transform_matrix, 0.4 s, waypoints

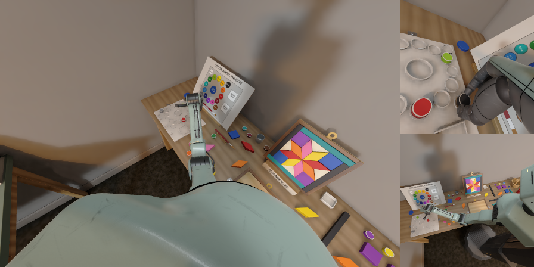R 654 416 35, 0 0 -100, 90 43 0, 12, tips 20 35 148, 20 79 150, 8 54 76, -13 51 68. Base. Camera 92 37 765, 49 29 -82, 51 -86 0
matrix: -0.435 0.901 0.001 0.654 0.901 0.435 0.001 0.416 0.000 0.001 -1.000 0.035; gripper: 0.012; thumb: 0.020 0.035 0.148; index: 0.020 0.079 0.150; middle: 0.008 0.054 0.076; ring: -0.013 0.051 0.068
base: 0.000 0.000 0.000

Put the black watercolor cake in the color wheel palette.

matrix: -0.434 0.901 -0.003 0.654 0.901 0.434 0.000 0.416 0.001 -0.003 -1.000 0.030; gripper: 0.015; thumb: 0.020 0.033 0.149; index: 0.020 0.081 0.150
base: 0.000 0.000 -0.001
